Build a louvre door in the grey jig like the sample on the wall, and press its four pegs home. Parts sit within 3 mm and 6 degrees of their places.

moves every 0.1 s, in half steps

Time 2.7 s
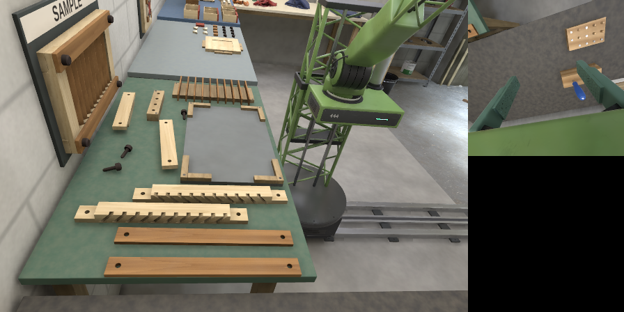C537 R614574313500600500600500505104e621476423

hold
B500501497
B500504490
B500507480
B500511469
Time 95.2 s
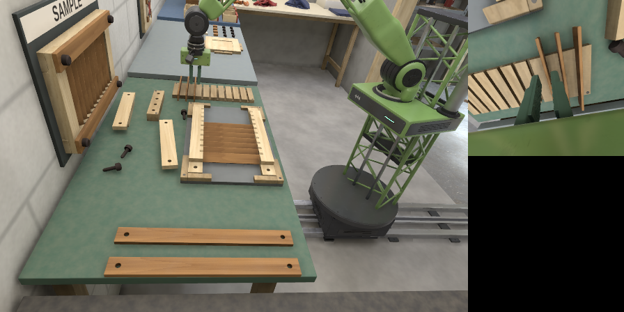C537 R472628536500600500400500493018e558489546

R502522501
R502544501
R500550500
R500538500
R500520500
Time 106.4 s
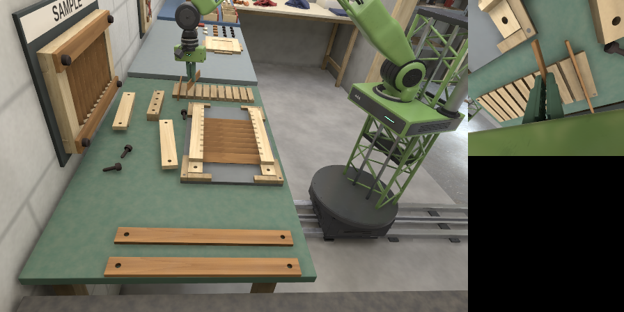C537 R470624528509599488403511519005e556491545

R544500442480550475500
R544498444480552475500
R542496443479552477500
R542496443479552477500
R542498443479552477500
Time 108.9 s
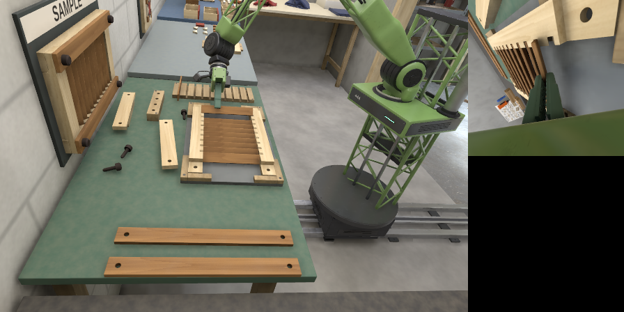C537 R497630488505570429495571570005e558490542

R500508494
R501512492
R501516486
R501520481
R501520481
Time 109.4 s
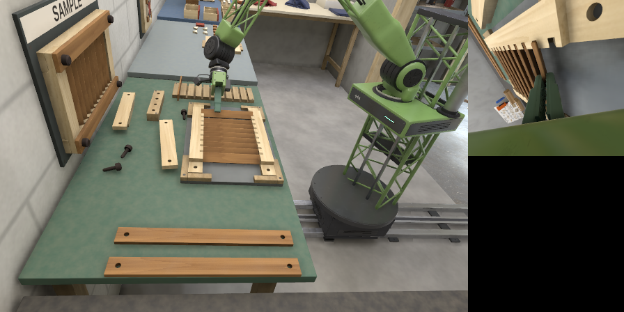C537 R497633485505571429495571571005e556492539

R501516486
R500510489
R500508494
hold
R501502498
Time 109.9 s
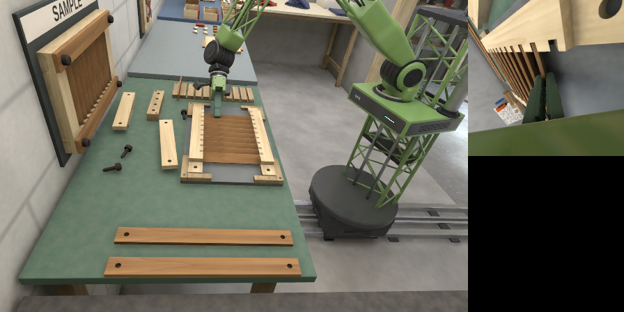C537 R497636482505571430495571571005e555493537

hold
hold
R500502500500500500510
R500502500500500500509
hold
hold
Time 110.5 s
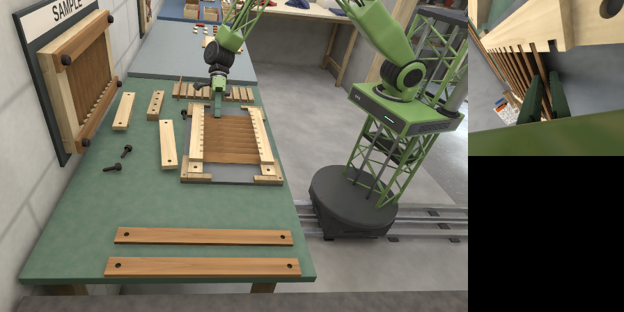C537 R497636482505571430495571571015e555493537

R500490506
R498472521
R494454538501494503503
R483446554506484507500
R472460560512470513500
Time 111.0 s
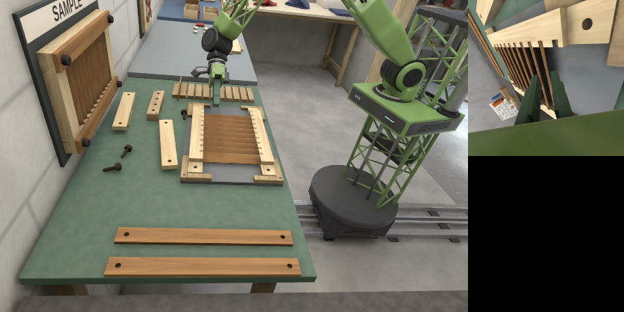C537 R495626491508573432487568572018e559488542

R464482559516458519500
R457498554520452521500
R454502551520450521500
R454502553519448523500
R453504554521448523500
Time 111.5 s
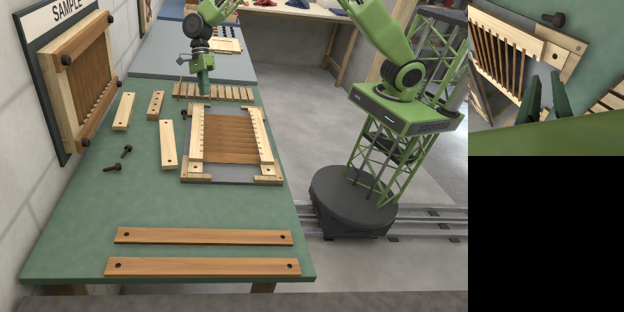C537 R483625507519586453442548565018e556491545

R453502554521450523500
R451500554521450523500
R451500554519450523500
R451500554519448523500
R448500555521448523500
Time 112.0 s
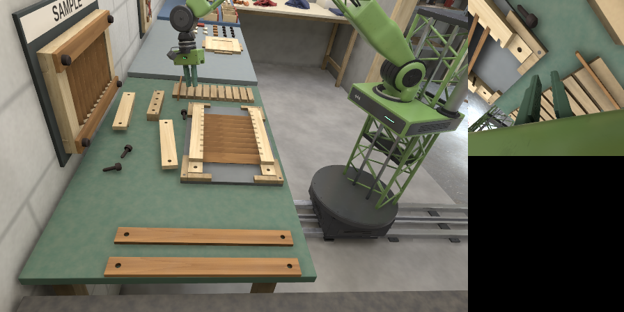C537 R470625522516596478409523535018e553495545

R446500554521450523500
R448498550519452523500
R451498549519452523500
R459506540516460519500
R473520526510474513500
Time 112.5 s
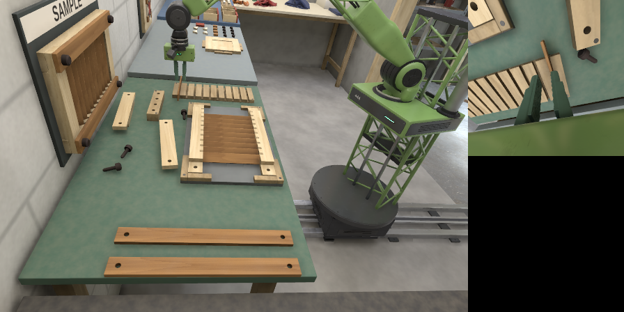C537 R457626534502600498400502497018e551497545

R486524514506488507500
R494514504503496503500
hold
hold
hold
R502522501
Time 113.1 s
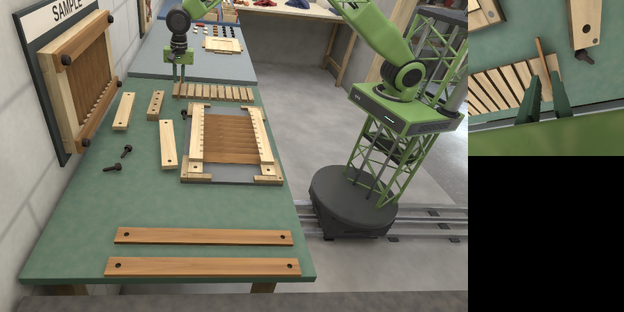C537 R456628535500600500400500493018e550499545

R502544501
R500550500
R500538500
R499520502
hold
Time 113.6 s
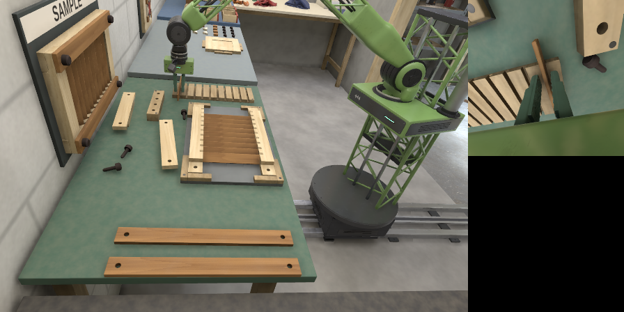C537 R456638535500600500400500493018e547504545

hold
R501500498500500500482
hold
R500500500
hold
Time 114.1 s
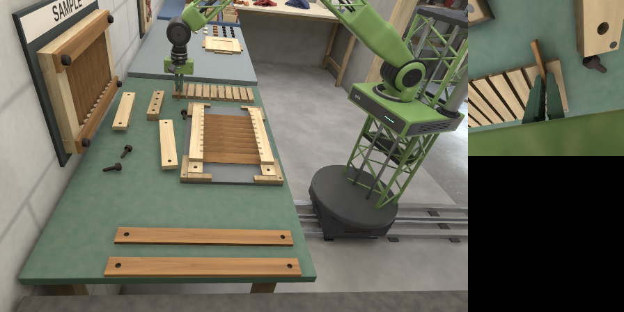C537 R456638535500600500400500493005e547504545

hold
hold
R500476500
R503450499498502499500
R513434490495512496500
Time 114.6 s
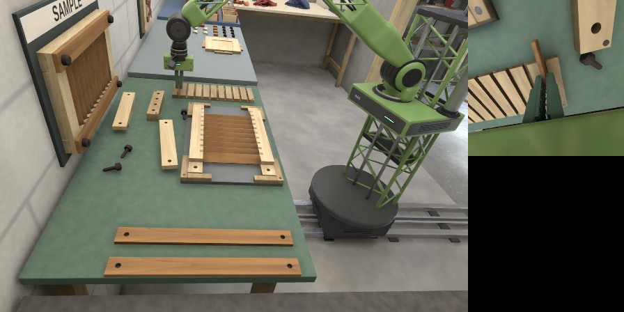C537 R456633535500600499400500494005e549501545

R525438480492524488500
R541460467486536482500
R550486460481546477500
R554498455479550477500
R552498454479552477500
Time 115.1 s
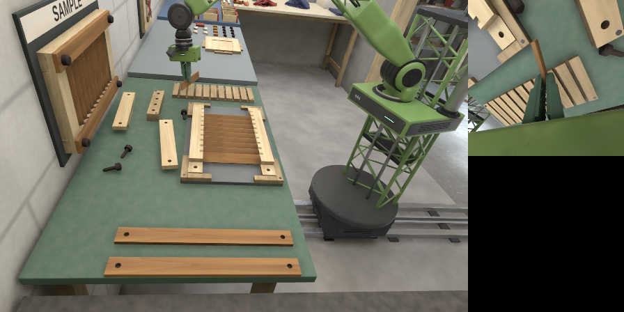C537 R467624526513598484405517527005e553495546

R552496454479552477500
R551498453479552477500
R551498451479552477500
R551496453480552475500
R548496454480552475500
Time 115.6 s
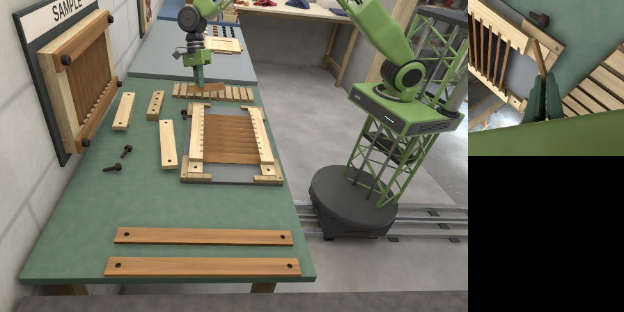C537 R480623514519589458434543562005e556491548

R548496454479552477500
R548496454479552477500
R546494454479552477500
R541496456480548479500
R537504461482544480500
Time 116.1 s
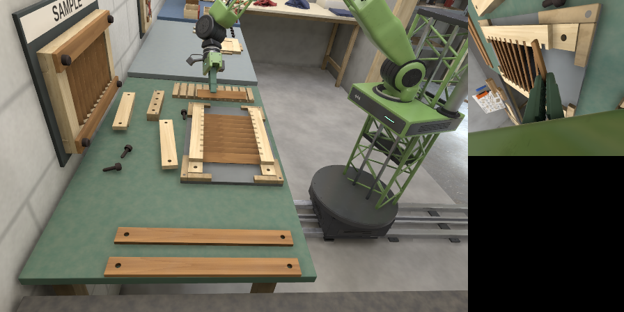C537 R493622501510575435479565573005e560486549

R525520469488530487500
R514532475494516493500
R506526485497506497500
hold
hold
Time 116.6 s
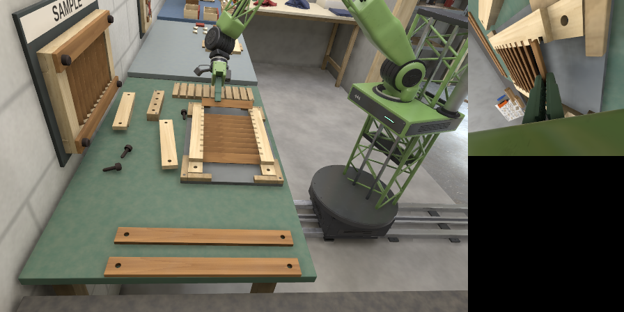C537 R496627496505570429495571570005e559487547

hold
R500508500
R503514499
R501516498
R500512500
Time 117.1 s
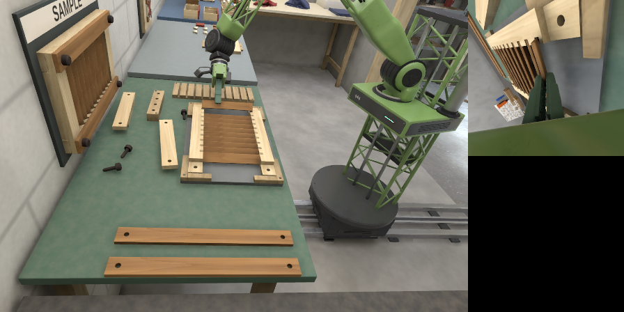C537 R497629495505571429495571570005e558489547

R498508499
R497506501
hold
R500506500
R500510496
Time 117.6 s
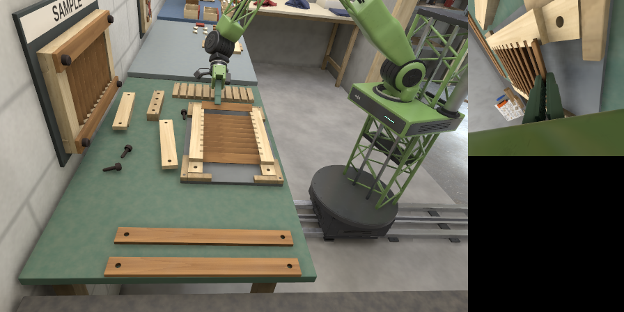C537 R496630495505570429495571570005e557490546

R499514491
R501518486
R502520484
R503520482
R502518484
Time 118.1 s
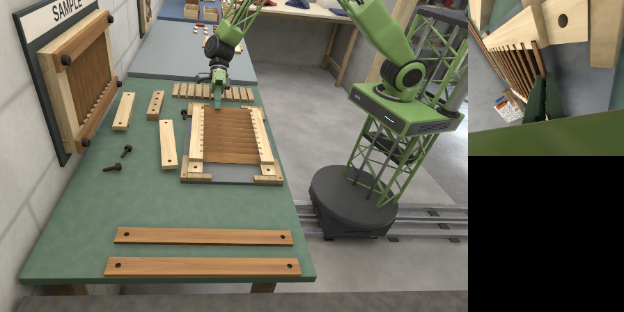C537 R497634491505570429495571570005e555492544

R501514487
R500510494
hold
R500502500
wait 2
R500502500502500501510
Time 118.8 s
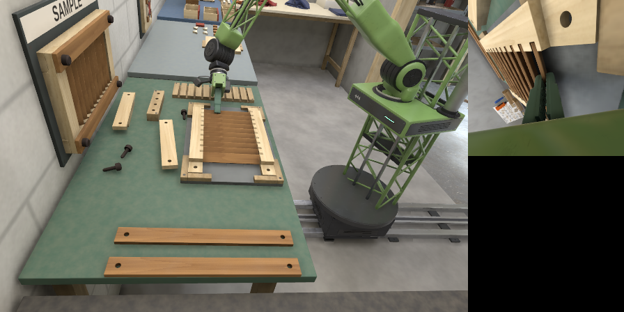C537 R497636489505570429495571570005e555493542

R500502500502500501509
hold
hold
R500490506
R499474519
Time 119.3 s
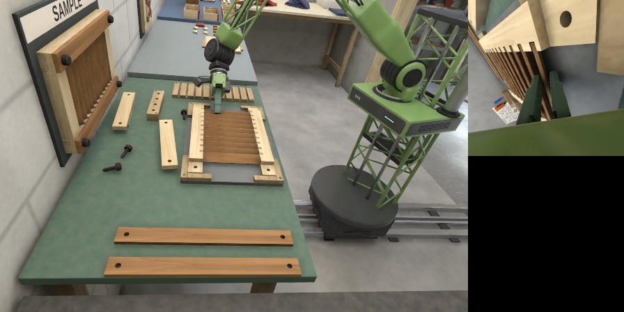C537 R497635490504571430495570571015e555493542

R494456532502494501540
R487444538505486504540
R479450531511474511539
R472468517517462517500
R466486504520454521500
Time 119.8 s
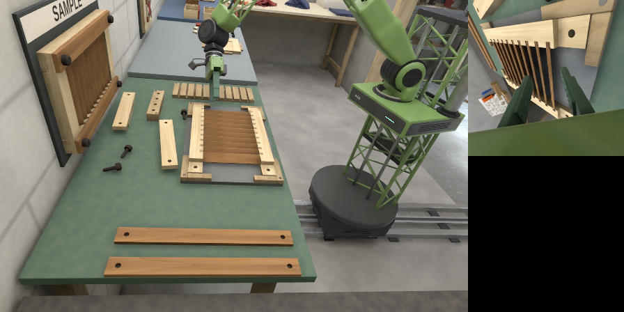C537 R493623497511577437476564573055e560487545

R463492501520452521500
R464490503520452521500
R464490503519452523500
R462488504519452523500
R461488502522452521500
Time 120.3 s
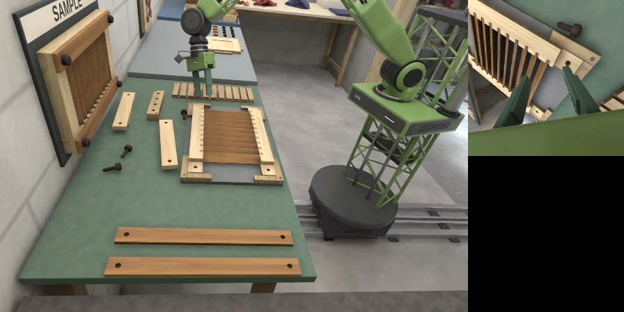C537 R483621499518590459434542562056e558489538

R458490503522452521500
R458488503520452521500
R458488503520454521500
R458488503519454523500
R458486503519454523500
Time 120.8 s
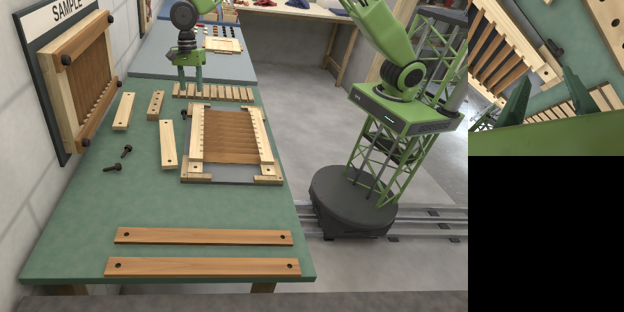C537 R471617499512598485406516531056e558492530

R461486502520456521500
R465488501517462517500
R473492502512472513500
R482494502507482509500
hold
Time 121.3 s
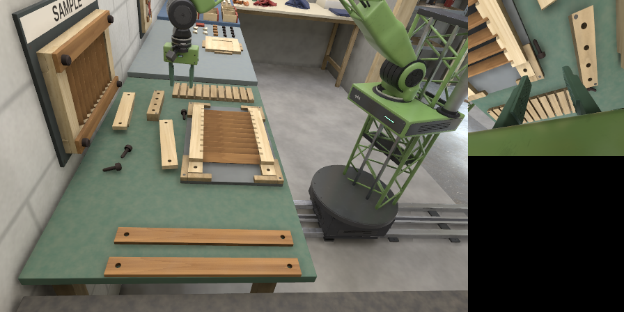C537 R463615500500600499400500501056e559492525

hold
hold
B503499505
B513496519
B526493537
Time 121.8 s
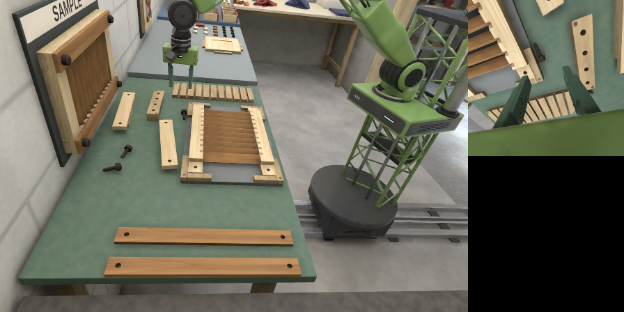C537 R462614495500600500400500499056e558492522

B537489551
B540485558
B538485555
B530488545
B518491528
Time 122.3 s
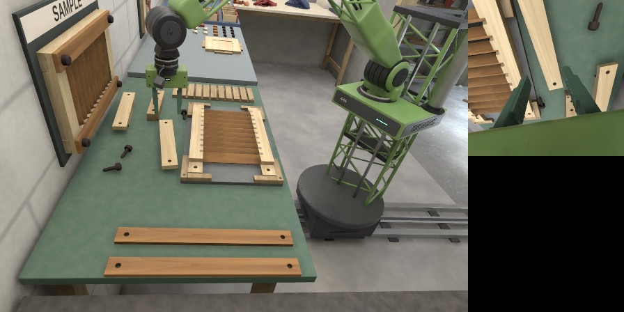C537 R460615447500600500402500479056e548492493

hold
hold
R501500498500500500500
hold
hold
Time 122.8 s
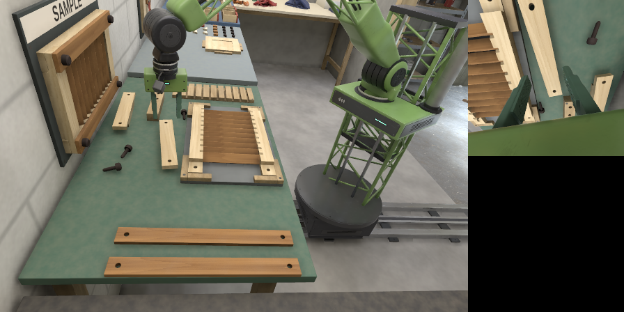C537 R460615444500600500402500478056e548492491

hold
R500520500
R500542500
R498564499
R501572498
